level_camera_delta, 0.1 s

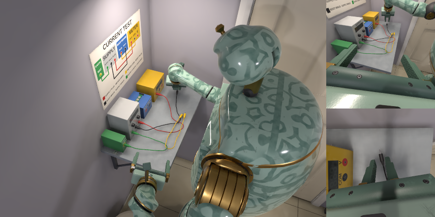R 78 939 1069, 8 89 46, 99 -1 -15, 23. L -44 804 499, 9 32 94, 96 21 -17, 110. Base. Camera 993, 0 72 69, 100 0 0

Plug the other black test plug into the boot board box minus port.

R502515505500500500500 L500500500 B500500500
